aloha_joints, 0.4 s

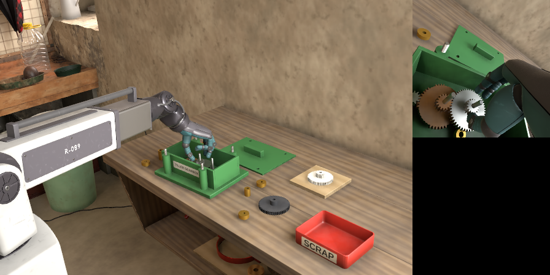R joints -9 82 124 -26 -53 46, 747 58 74, 1 0 -100, 89 -45 1, 34, tips 15 23 122, 24 72 123, 6 73 123, -8 31 78, -18 32 70. Torso joints 659. Base. Camera -258 -791 743, 70 57 -42, 60 -79 -7
[-0.157, 1.430, 0.124, -0.455, -0.928, 0.805, 0.37, 0.015, 0.023, 0.122, 0.024, 0.072, 0.123, 0.006, 0.073, 0.123, -0.008, 0.031, 0.078, -0.018, 0.032, 0.070, 0.659, 0.000, 0.000, 0.000]

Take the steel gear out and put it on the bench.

[-0.156, 1.414, 0.124, -0.458, -0.912, 0.812, 0.32, 0.015, 0.026, 0.122, 0.024, 0.068, 0.123, 0.006, 0.068, 0.123, -0.009, 0.032, 0.077, -0.018, 0.032, 0.070, 0.659, 0.000, 0.000, 0.000]
